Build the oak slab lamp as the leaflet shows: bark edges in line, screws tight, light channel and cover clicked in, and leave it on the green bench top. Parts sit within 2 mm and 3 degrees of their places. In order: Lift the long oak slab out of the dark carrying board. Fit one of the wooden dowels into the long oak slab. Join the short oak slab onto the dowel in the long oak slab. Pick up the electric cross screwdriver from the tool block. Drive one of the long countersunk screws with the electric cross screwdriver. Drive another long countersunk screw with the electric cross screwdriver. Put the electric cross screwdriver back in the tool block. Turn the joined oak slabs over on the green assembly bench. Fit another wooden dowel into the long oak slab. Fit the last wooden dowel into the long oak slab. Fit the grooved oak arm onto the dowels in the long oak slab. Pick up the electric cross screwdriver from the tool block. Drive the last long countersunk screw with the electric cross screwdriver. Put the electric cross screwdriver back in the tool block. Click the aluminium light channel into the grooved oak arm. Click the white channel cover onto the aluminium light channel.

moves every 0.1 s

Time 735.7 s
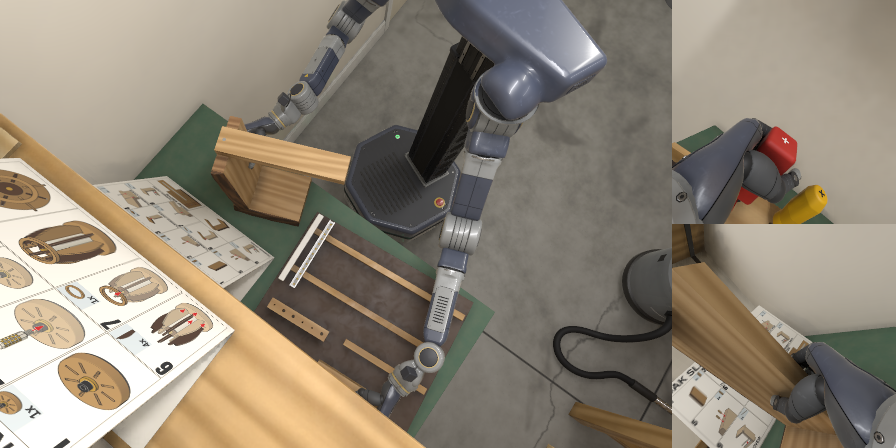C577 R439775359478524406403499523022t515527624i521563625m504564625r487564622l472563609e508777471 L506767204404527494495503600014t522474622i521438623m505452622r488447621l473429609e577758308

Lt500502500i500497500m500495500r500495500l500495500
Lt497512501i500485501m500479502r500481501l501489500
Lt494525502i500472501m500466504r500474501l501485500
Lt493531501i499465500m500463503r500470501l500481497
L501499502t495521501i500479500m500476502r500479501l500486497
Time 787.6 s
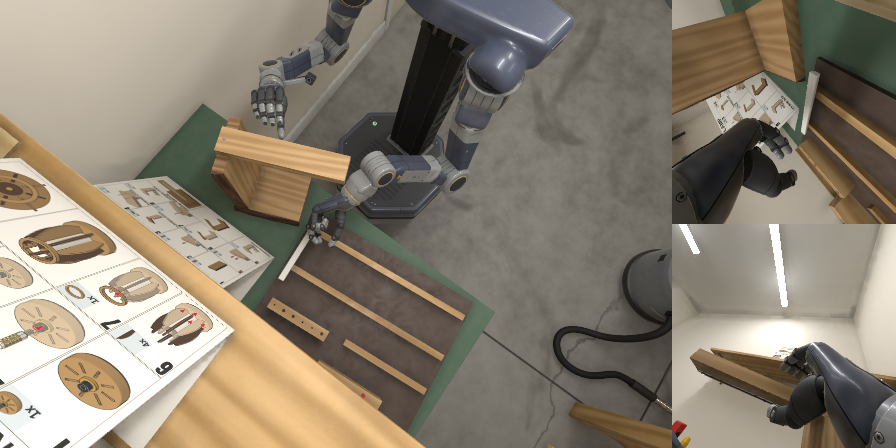C577 R468732364513501401500400499054t515513625i520582625m504582625r488582621l473584609e496799467 L494779306483541411591471470023t515472625i524434625m506434625r490460566l479461560e583795360

L498506493518504502500
L497506494518504501500
L496506495518504501500
L495506497518504500500
L495505498518504499500
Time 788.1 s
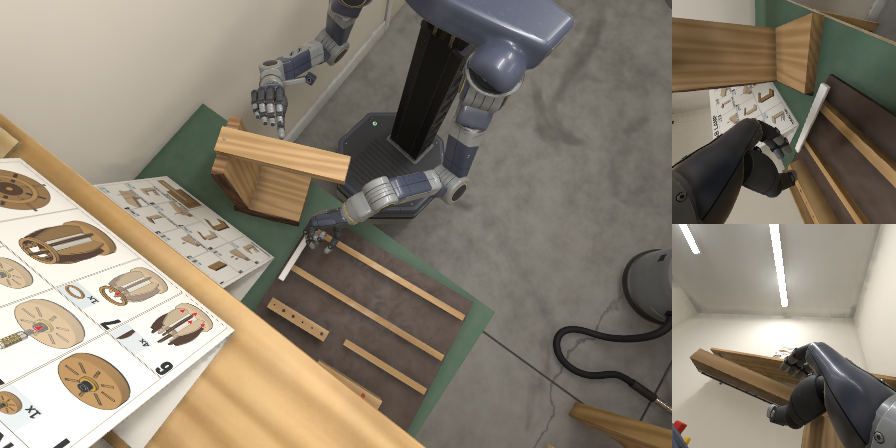C577 R468732364513501401500400499054t515513625i520582625m504582625r488582621l473584609e496799467 L492784304477568431588485456023t515472625i524434625m506434625r490460566l479461560e580790351

L494504500518503497500
L492503501518502496500
L491503502518502495500
L491503502517502495500
L490502503517502494500
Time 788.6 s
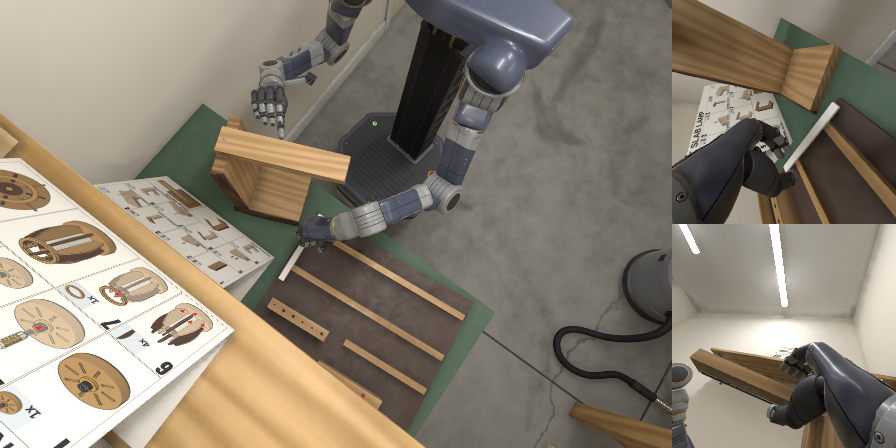C577 R468732364513501401500400499054t515513625i520582625m504582625r488582621l473584609e496799467 L487787305481589458585494448023t515472625i524434625m506434625r490460566l479461560e573782341

L490502504517501493500
L490502505517500493500
L490502506516499493500
L489502506515499493500
L490504505514498493500
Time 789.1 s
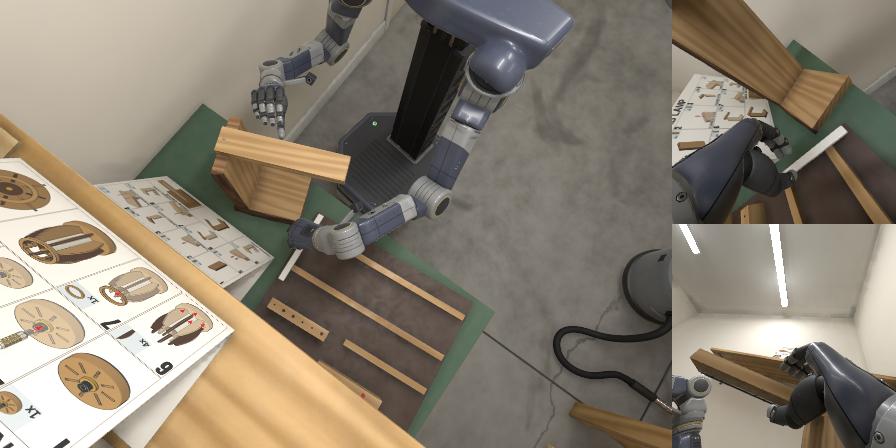C577 R468732364513501401500400499054t515513625i520582625m504582625r488582621l473584609e496799467 L481789308494599488585499448023t515472625i524434625m506434625r490460566l479461560e563773335

L492509505512498494500
L494513504509499496500
L497515502505499498500
L499515501
L501513501501500500500
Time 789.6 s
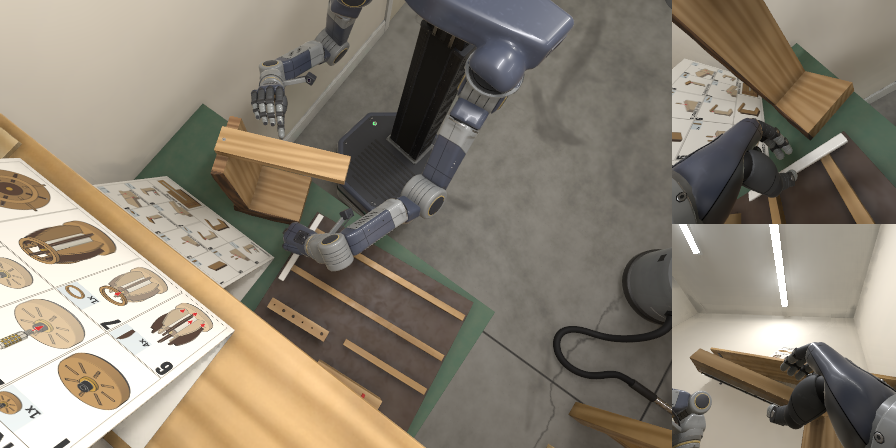C577 R468732364513501401500400499054t515513625i520582625m504582625r488582621l473584609e496799467 L479797310500600500586500449023t515472625i524434625m506434625r490460566l479461560e559770335

L501509501
hold
hold
hold
L501502501
L501505502
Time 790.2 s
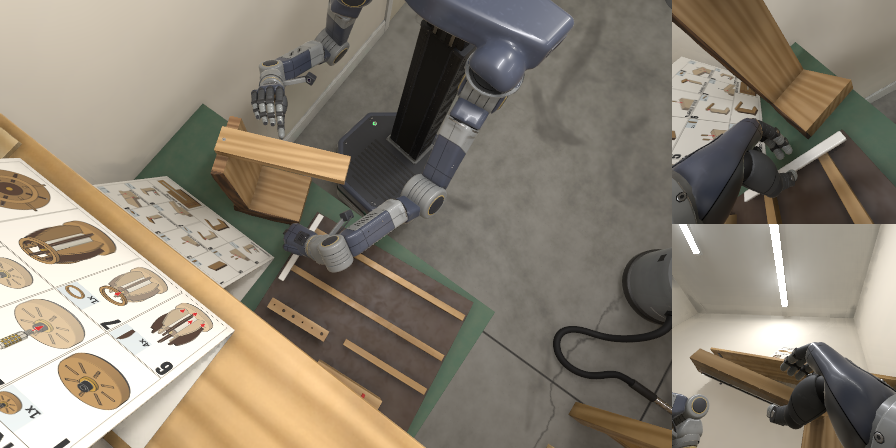C577 R468732364513501401500400499054t515513625i520582625m504582625r488582621l473584609e496799467 L479799310500600500586500449023t515472625i524434625m506434625r490460566l479461560e559771335

L501507502
L501508502499500500500
L501509501
L501508501
L501506501
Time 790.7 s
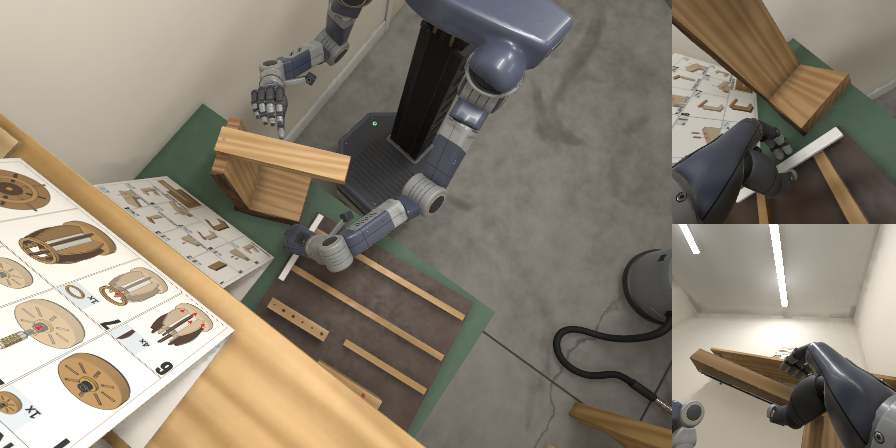C577 R468732364513501401500400499054t515513625i520582625m504582625r488582621l473584609e496799467 L479804310500600499586500449023t515472625i524434625m506434625r490460566l479461560e560773337

L501503501
L501501500
hold
hold
hold
Lt500495500i500505500m500504500
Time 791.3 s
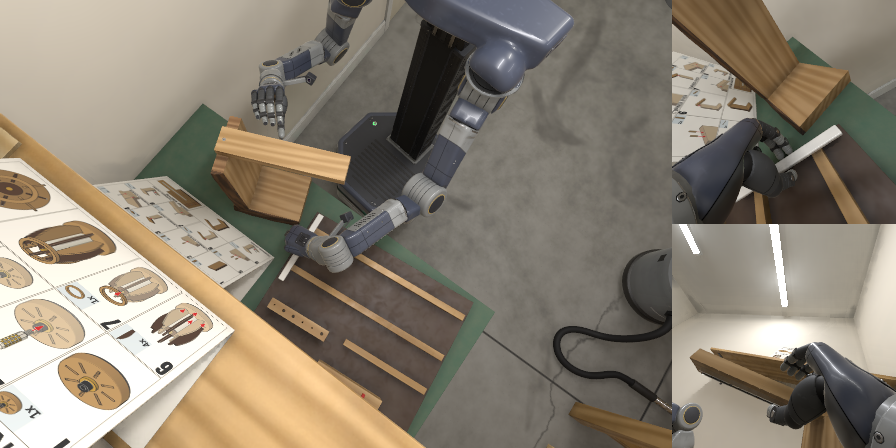C577 R468732364513501401500400499054t515513625i520582625m504582625r488582621l473584609e496799467 L479805310500600499586500449022t515472625i524435625m506434625r490460566l479461560e560773337

hold
Lt500495500i500505500m500504500
Lt500495500i500505500m501505500
Lt499500500i499500500
Lt500497499i499502500m500500499
L501500501t500492497i499503498m499501498r500500498l500500499
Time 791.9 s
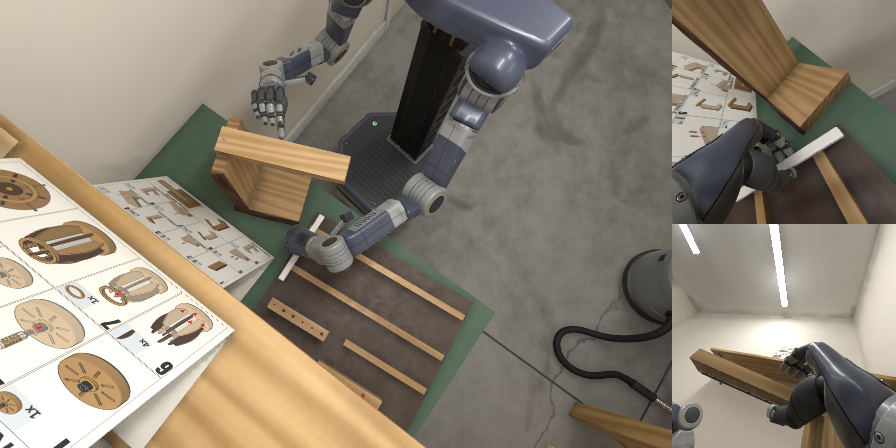C577 R468732364513501401500400499054t515513625i520582625m504582625r488582621l473584609e496799467 L479804310500600499586500449015t515469625i524439626m507439626r490460566l479461560e560773337

Lt501490497i500504499r500500497l501500497
Lm500504499
Li499505499r500500497
Lt501493498r500500497l500500498
Ll500500498
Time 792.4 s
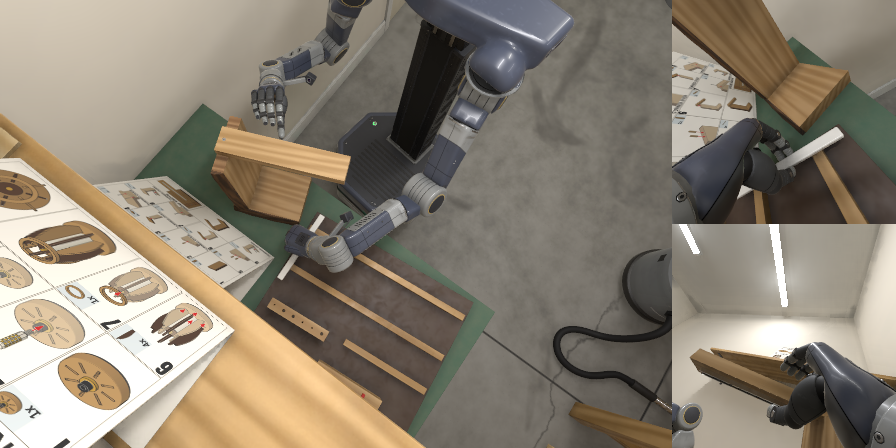C577 R468732364513501401500400499054t515513625i520582625m504582625r488582621l473584609e496799467 L479805310500600499586500449013t515467624i524439626m506438625r490460562l479460556e560773337

Lr500500497l500500498
L501498501t501487497i499507498m499506498l500499498
L501495501t502480493i499510496m499509496r500499498
L501490501t503478492i498511496m499510496r500499498l500499498
L500486500t503478492i498512496r500499498l500499498
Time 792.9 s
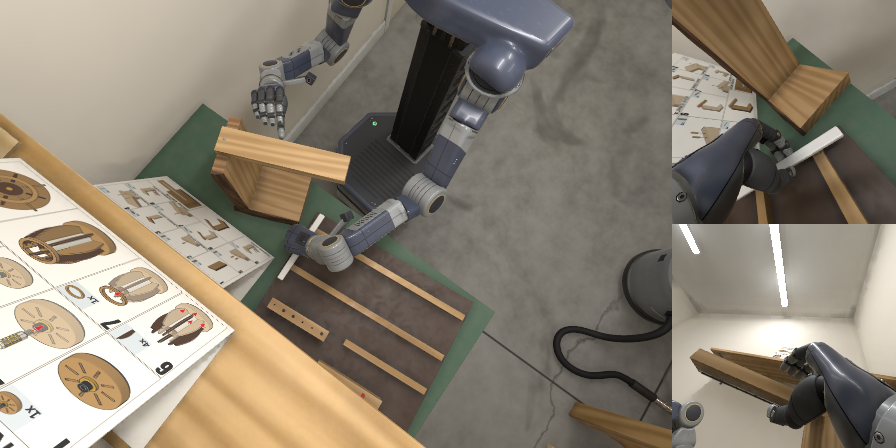C577 R468732364513501401500400499054t515513625i520582625m504582625r488582621l473584609e496799467 L479803311500600499586500449012t515466624i524440625m506439625r490459559l478459553e560773337

L500484500r500499498
L501484501
L501486501r500499499l500499499
L501489501
L501492501
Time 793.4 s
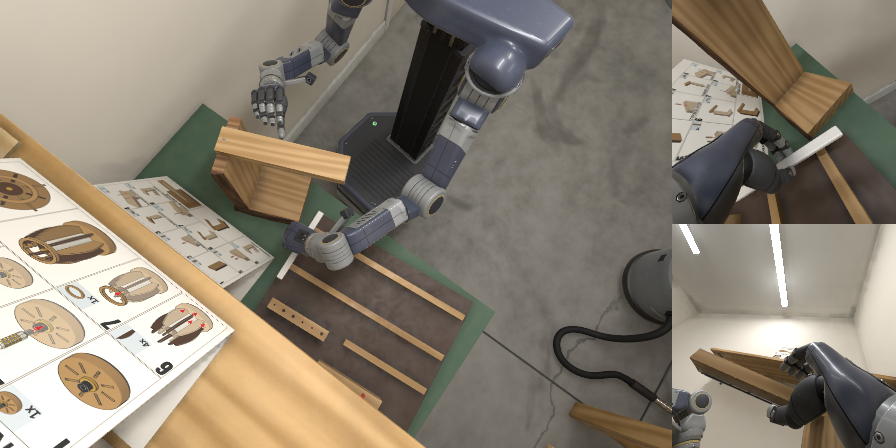C577 R468732364513501401500400499054t515513625i520582625m504582625r488582621l473584609e496799467 L479795310500600499586500449012t515466624i524440626m505439625r490458557l478458551e559771335

Lr499499499
hold
hold
hold
L501496501
L503493501499501501500
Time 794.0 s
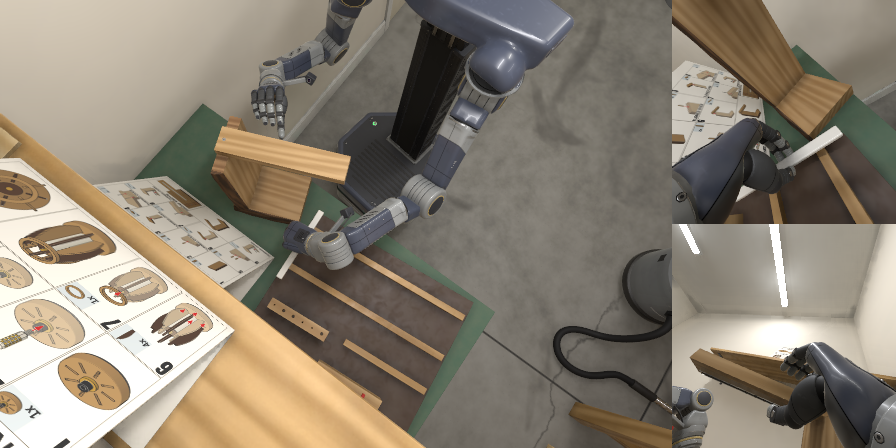C577 R468732364513501401500400499054t515513625i520582625m504582625r488582621l473584609e496799467 L479794310500600499586500449012t515466624i524440626m505439625r489457556l478458551e559770335

L504489501497502503500
L505487501495504504500
L506486502492506506500
L507486504489507508500
L507487504488507510500
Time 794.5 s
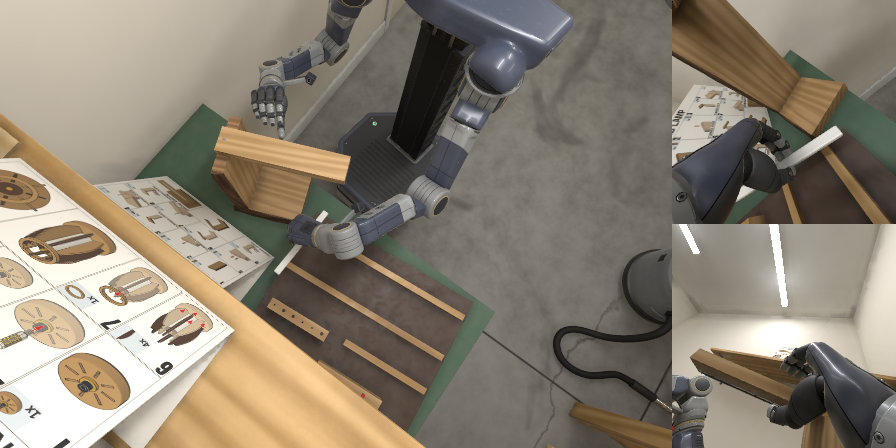C577 R468732364513501401500400499054t515513625i520582625m504582625r488582621l473584609e496799467 L481787311488598485581501441012t515466624i524440626m505439625r489457556l478458551e562773335

L507488504487507510500e515511503
L506488504487506510500
L506488504487506511500
L507489504487505511500
L507489504486504511500
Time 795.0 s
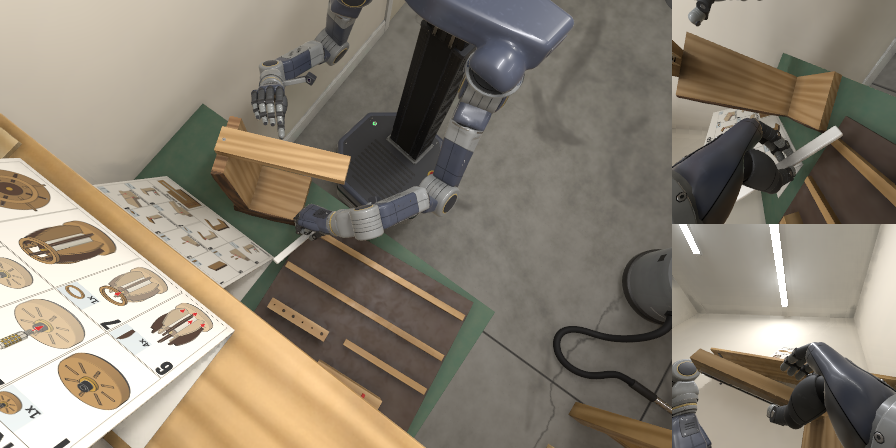C577 R468732364513501401500400499054t515513625i520582625m504582625r488582621l473584609e496799467 L484780312466587464574500432012t515466624i524440626m505439625r489457556l478458551e570780339

L506489503486503511500
L506489503486502510500
L506489504485500510500
L506490504484499510500
L506490503484498509500
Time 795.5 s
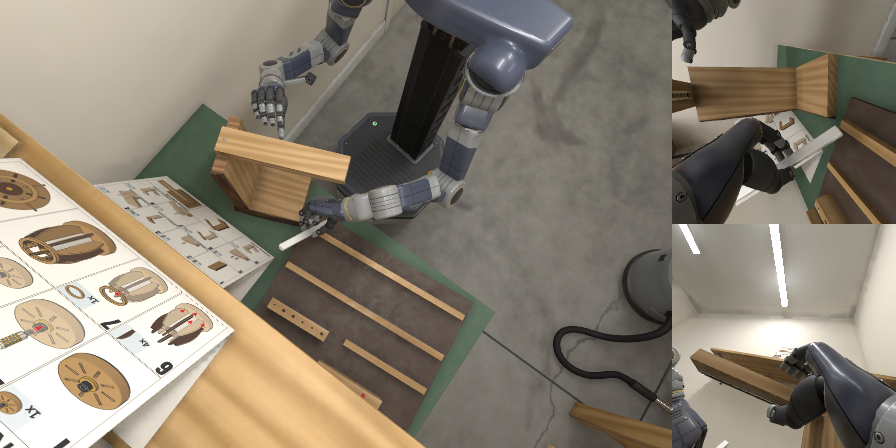C577 R468732364513501401500400499054t515513625i520582625m504582625r488582621l473584609e496799467 L486774312451566442573495432012t515466624i524440626m505439625r489457556l478458551e577788347

L506490503485497507500
L505491503484496506500
L504492504484495505500
L504492504484493504500
L503493504484492502500
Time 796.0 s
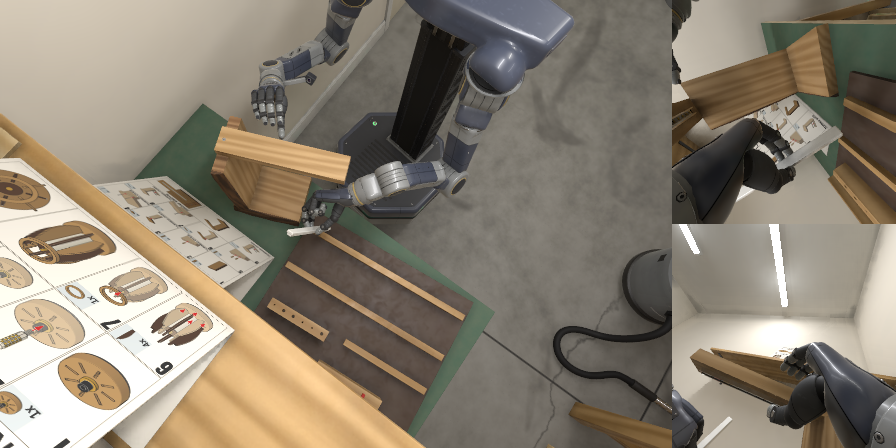C577 R468732364513501401500400499054t515513625i520582625m504582625r488582621l473584609e496799467 L488769313452543423579484441012t515466624i524440626m505439625r489457556l478458551e581794357

L503494503484492501500
L503495503484491500500
L502496504484491498500
L501496503485491497500
L501496503485490497500
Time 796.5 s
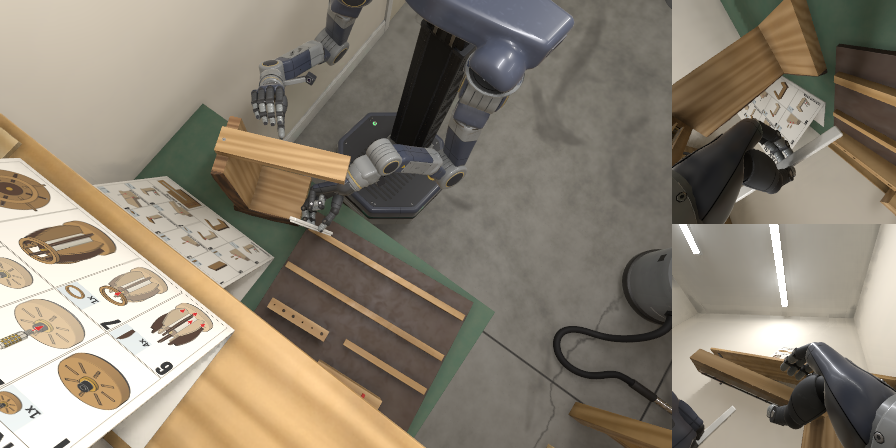C577 R468732364513501401500400499054t515513625i520582625m504582625r488582621l473584609e496799467 L489765314468516407587466465012t515466624i524440626m505439625r489457556l478458551e581797364

L501497504485490496500
L500497504485490495500
L500497503486491495500
L501498502491495497500
hold
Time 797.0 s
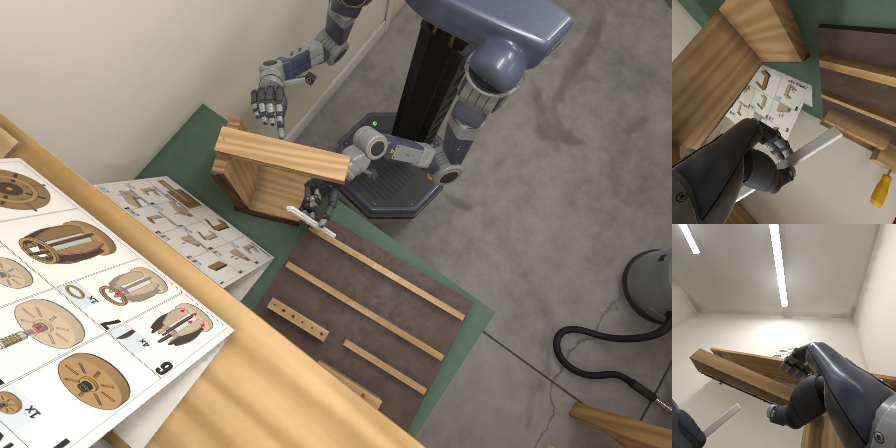C577 R468732364513501401500400499054t515513625i520582625m504582625r488582621l473584609e496799467 L490763315482497402588455486012t515466624i524440626m505439625r489457556l478458551e580797367

hold
hold
L500499502494496498500
L500499503487492496500
L499498505485491494500
L499498505485491494500
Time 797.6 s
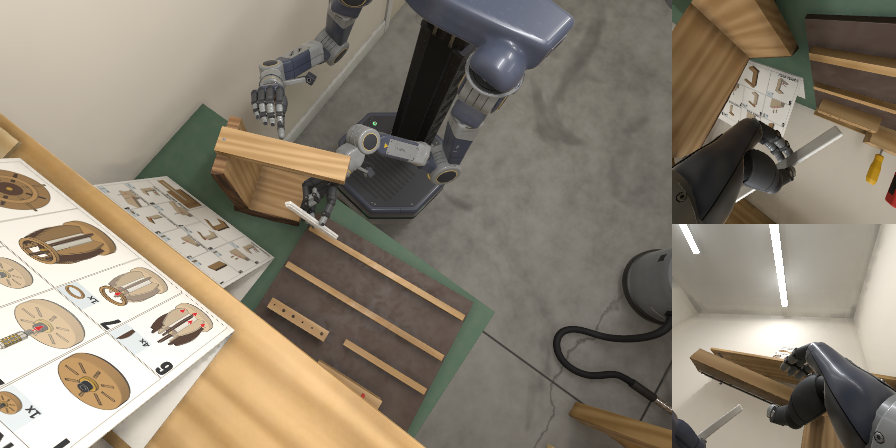C577 R468732364513501401500400499054t515513625i520582625m504582625r488582621l473584609e496799467 L490763316491483402586448501012t515466624i524440626m505439625r489457556l478458551e578797367

L499497506485491494500t502479492m500510495
L499498506485491494500
L498498506485491494500
L498498506485492494500
L498497506485492494500
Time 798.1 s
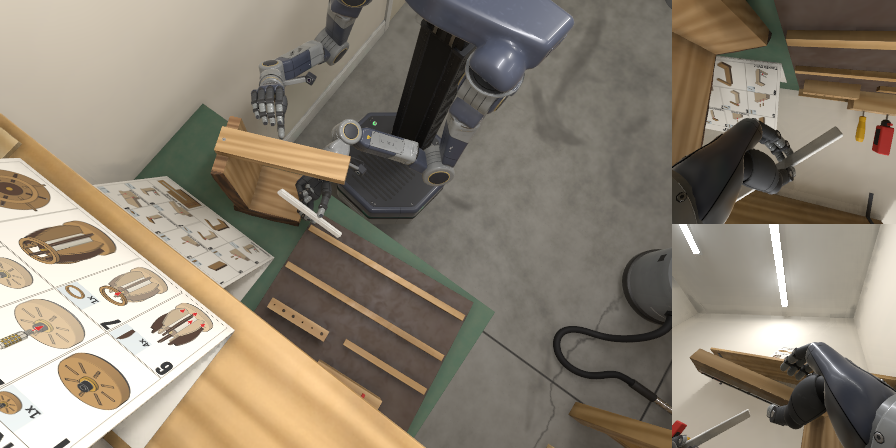C577 R468732364513501401500400499054t515513625i520582625m504582625r488582621l473584609e496799467 L489761319503457410577443530011t515466624i524440626m506440625r489457556l478458551e574796366

L498497507485492494500
L498496507485492494500
L498497508485492495500
L498496508485492495500
L497495509484492495500
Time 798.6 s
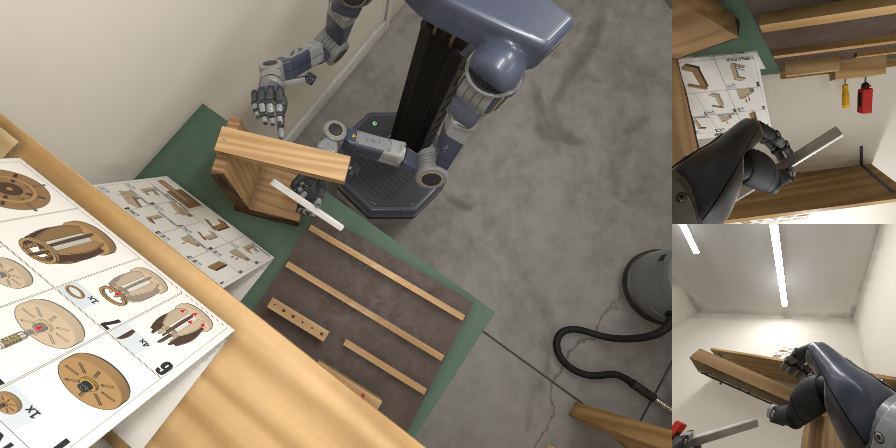C577 R468732364513501401500400499054t515513625i520582625m504582625r488582621l473584609e496799467 L488758323509435425566447554011t515466624i524440626m506440625r489457556l478458551e570794364

L497495510484492494500
L497495510485493494500
L497495510485493495500
L497494510484492495500
L496494511484492495500
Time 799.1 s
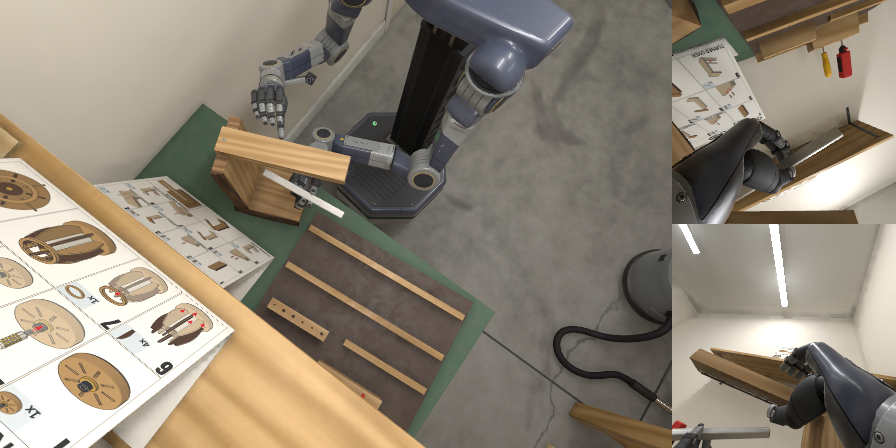C577 R468732364513501401500400499054t515513625i520582625m504582625r488582621l473584609e496799467 L485755330510413451549462578011t515466624i524440626m506440625r489457556l478458551e564792361

L496493512484493495500
L496493513484493495500
L496492512485492495500
L496492512485492495500
L497491513484493495500
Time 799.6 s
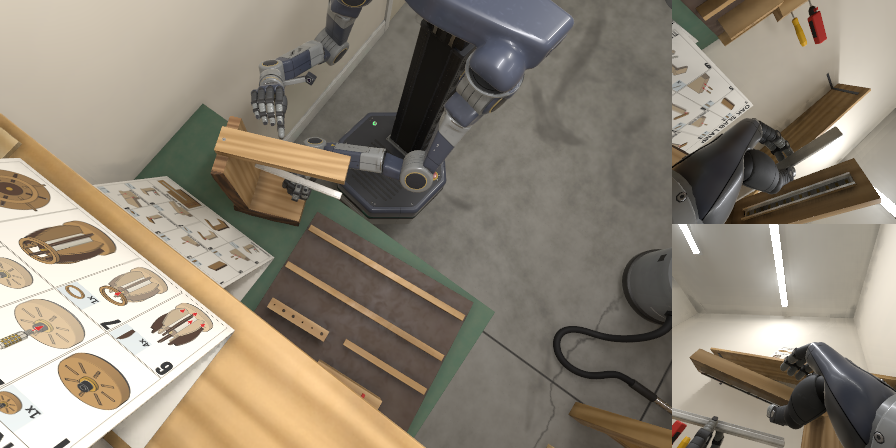C577 R468732364513501401500400499054t515513625i520582625m504582625r488582621l473584609e496799467 L482750337505402480534483592011t515466624i524440626m506440625r489457556l478458551e559789359

L497491512486494496500e493493492
L497489510488494496500
L498489507491495497500
L500489505494497498500
L501492503
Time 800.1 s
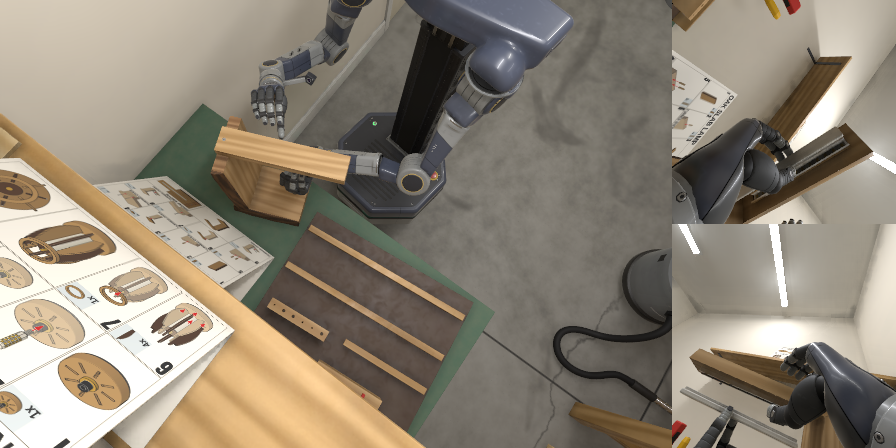C577 R468732364513501401500400499054t515513625i520582625m504582625r488582621l473584609e496799467 L480745343499400500525500597011t515466624i524440626m506440625r489457556l478458551e557786356

L501494501
L501496500
hold
hold
L502496501504500500500
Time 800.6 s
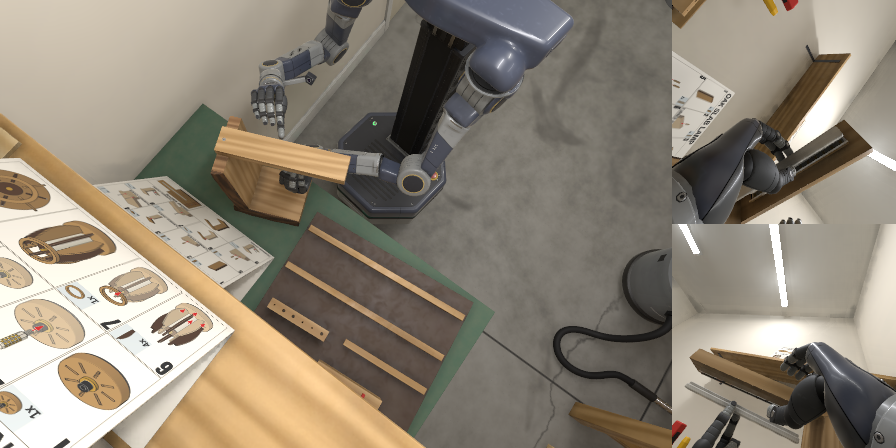C577 R468732364513501401500400499054t515513625i520582625m504582625r488582621l473584609e496799467 L480744343499400501524500597011t515466624i524440626m506440625r489457556l478458551e557786355

L502493502508500499500
L502491503510500499500
L502491503511500499500
L502491502508500499500
L501493501504500500500
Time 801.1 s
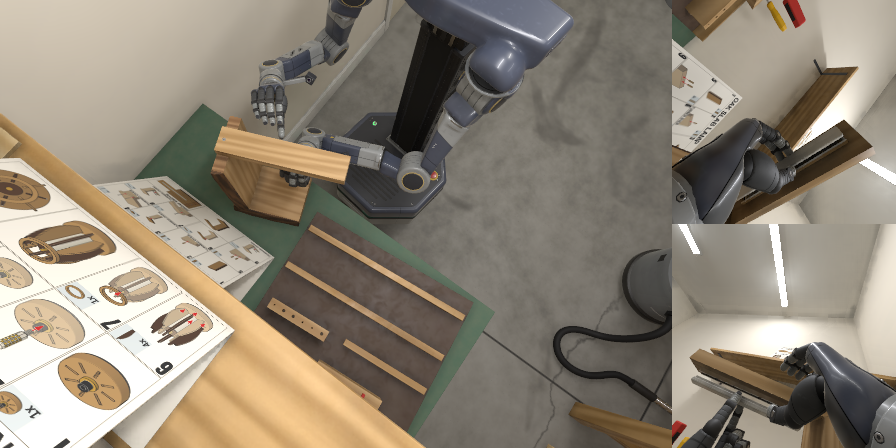C577 R468732364513501401500400499054t515513625i520582625m504582625r488582621l473584609e496799467 L480740344497401484524484596011t515466624i524440626m506440625r489457556l478458551e557787358

L502496500
L502498500
hold
hold
L501498500
L501497500
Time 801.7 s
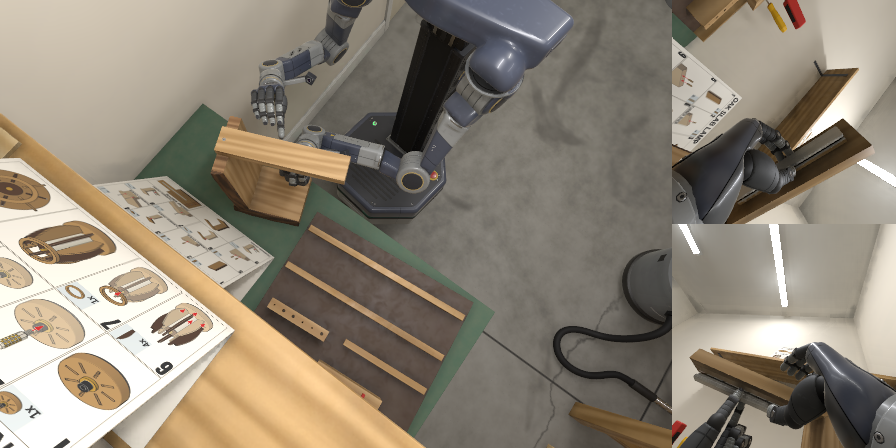C577 R468732364513501401500400499054t515513625i520582625m504582625r488582621l473584609e496799467 L480738343498401483524483596011t515466624i524440626m506440625r489457556l478458551e556787358

L501496500
L501497501t502479493i498513495m500509496
L501498501
hold
L502499501
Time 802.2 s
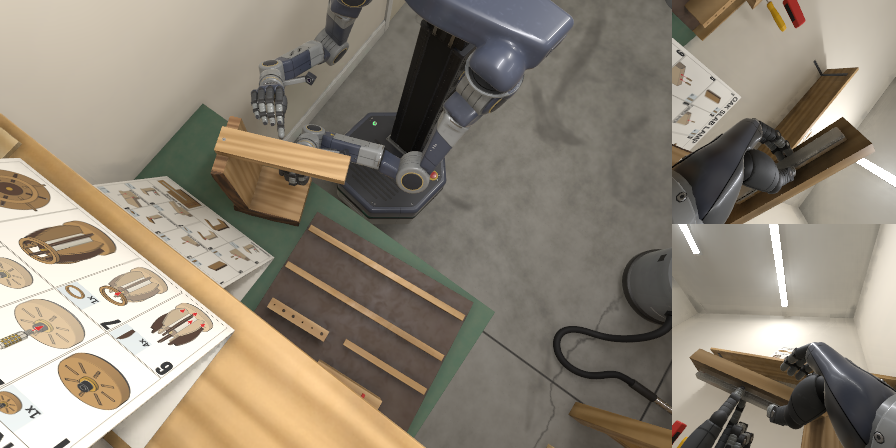C577 R468732364513501401500400499054t515513625i520582625m504582625r488582621l473584609e496799467 L480738343498401483524483596011t515466624i524440626m507440625r489457556l478458551e556787358

L502499502498500500500
L502499501495499501500
L501499499493500502500
L501498498491500503500
L501499499491500502500
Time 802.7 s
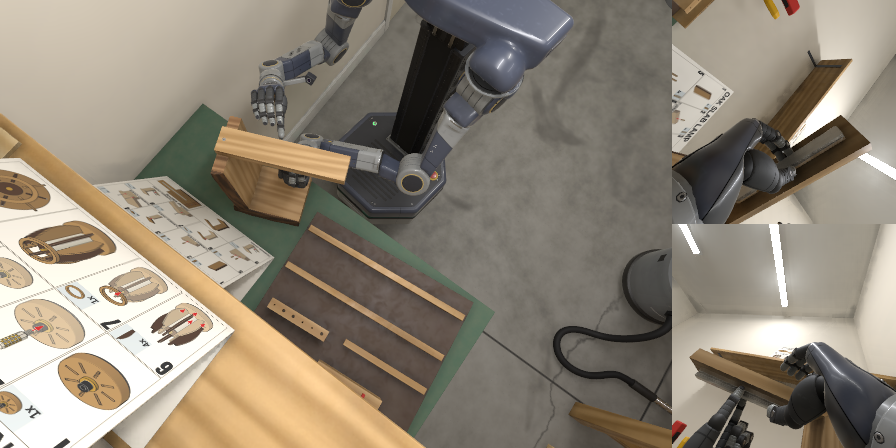C577 R468732364513501401500400499054t515513625i520582625m504582625r488582621l473584609e496799467 L480737343501400495524495597011t516466624i524440626m507439625r489457556l478458551e556786356

L501498499495500501500
hold
hold
L501498500
hold
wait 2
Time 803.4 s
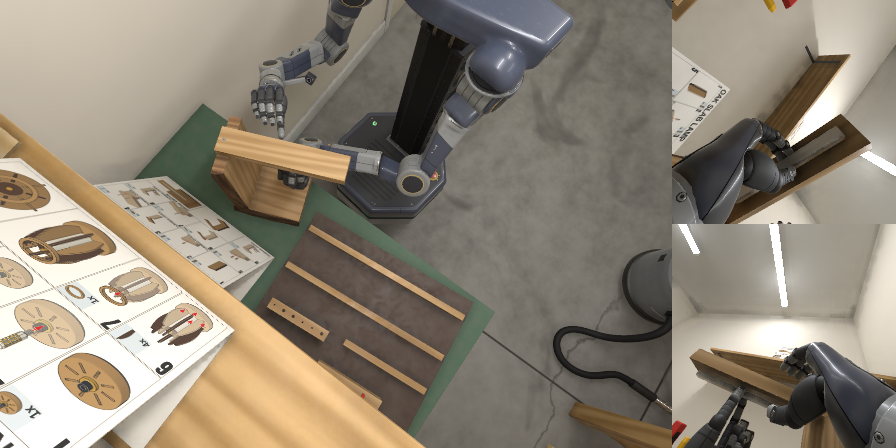C577 R468732364513501401500400499054t515513625i520582625m504582625r488582621l473584609e496799467 L480737343501400498524498597012t516467625i524440625m507440625r489457556l478458551e556785355

R501499497
R502499492
R502499486
R503498482
R503499480
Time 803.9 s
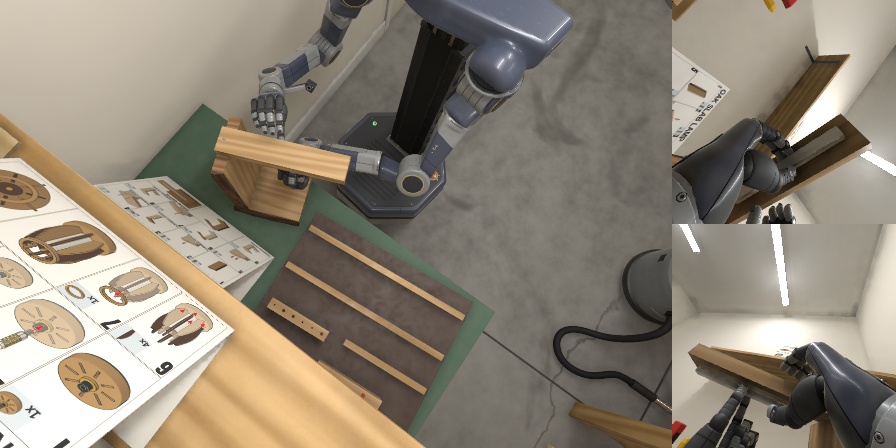C577 R469731357513501401500400499054t515513625i520582625m504582625r488582621l473584609e492798465 L480737343501400498524498597012t516467625i524440625m507440625r489457556l478458551e556785355

R503499480
R504499480
R504499482
R504500485
R502500490
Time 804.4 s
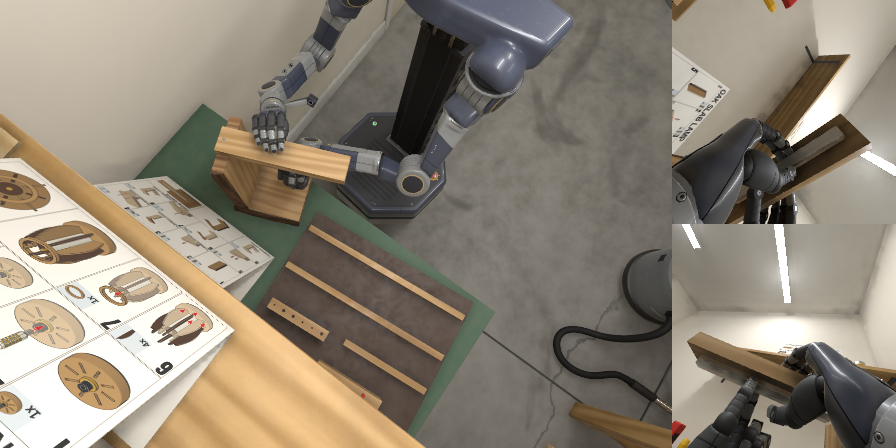C577 R470731347513501401500400499054t515513625i520582625m504582625r488582621l473584609e486796459 L480737343501400498524498597012t516467625i524440625m507440625r489457556l478458551e556785355

R502499495
hold
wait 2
R501500501t500505500i501495500m500495500r500495500l500495500
hold
Ri500495500m500495500r500495500l500495500
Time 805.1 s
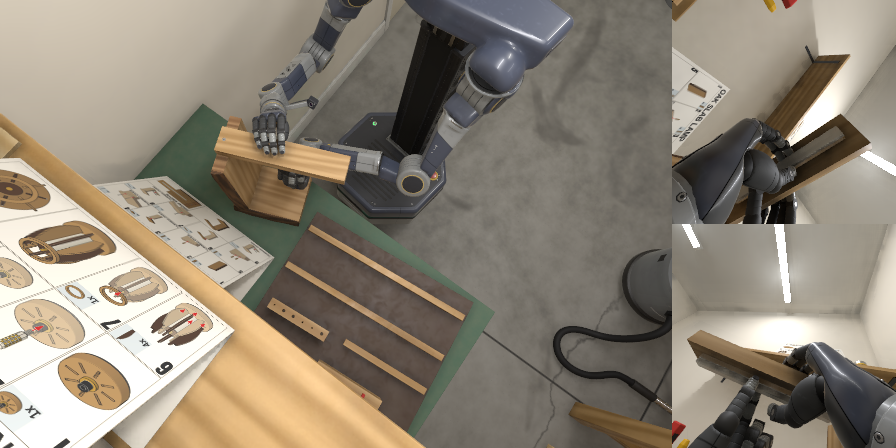C577 R470731346513501401500400499048t515516625i521578625m504578625r488578621l473580609e486796458 L480737343501400498524498597012t516467625i524440625m507440625r489457556l478458551e556785355

Rt500504500i500495500m500495500r500495500l499495500
Rt500504500i500495500m500495500r500495500l499495500
Rt500504500i500495500m500495500r500495500l500495500
Rt500505500i500495500m500495500r500495500l500495500
Rt500505500i500501500m500501500r500501500l500495500
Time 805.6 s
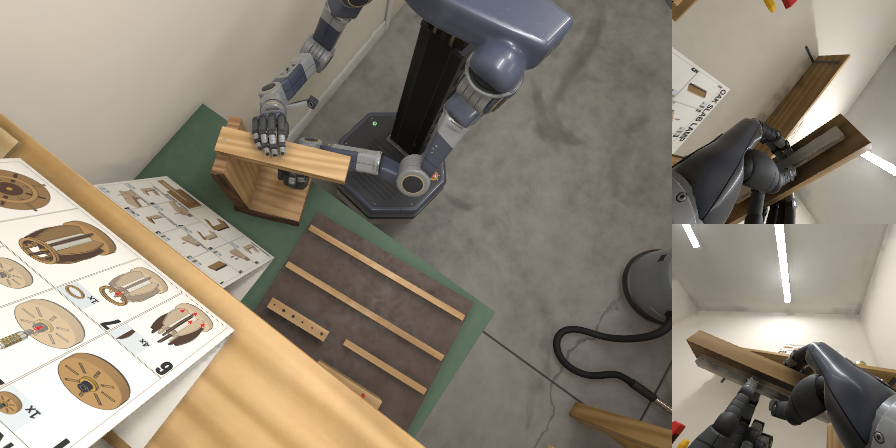C577 R470731347513501401500400499037t515520625i521573625m504573625r488572622l473573609e486796458 L480737343501400498524498597012t516467625i524440625m507440625r489457556l478458551e556785355

Rt500505499i500498500m500499500r500499500 Lt503478492
Rt502520495i500490498m500495498r500497499l500499500
Rt504536487i499480495m500489497r500495499l501498500
Rt505546478i499474491m501486495r500493498l501497500
Rt505545479
Rt506546478i499473491m501484495r501493498
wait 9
Rr500494499
Rt505545478
hold
Rr500493499
hold
hold
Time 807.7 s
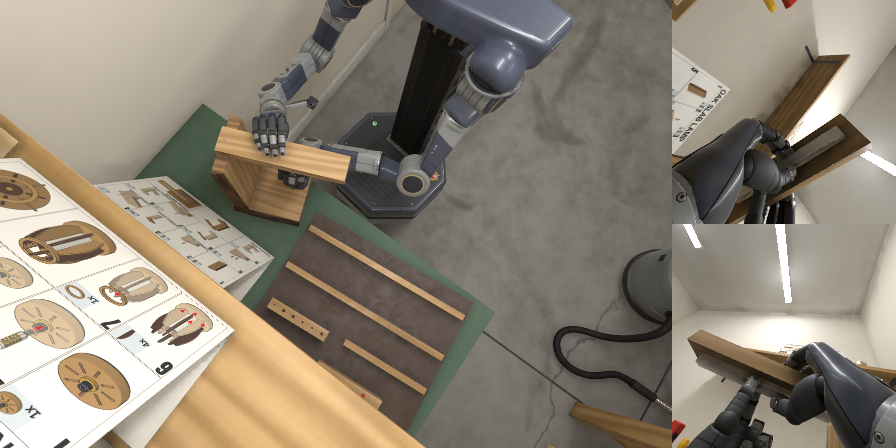C577 R470731346513501401501400499033t515524624i521571625m504572625r487572621l472571609e486796458 L480737343501400498524498597012t516467625i524440625m507440625r489457556l478458551e556785355

Rr501492498
hold
hold
Rr500493498
hold
hold
hold
hold
Rl500497500
hold
hold
hold
Rl500496500
hold
hold
Rm500485495l501496499
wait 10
Rt505545478
hold
hold
hold
Rt503536486i500479494m500488496r501495499l500497500
Rt501513497i500493499m500496499r500498500l500499500 Lm499508497
Rt500499500i500501500m500501500r500501500l500501500
Rt500498500i499502500m500502500r500502500l500502500
Rt500497500i500503500m500503500r500503500l500504500
Rt500497500i500504500m500504500r500504500l500504500
R501499501499500500500t500488500i500512500m500511500r500511500l500510500
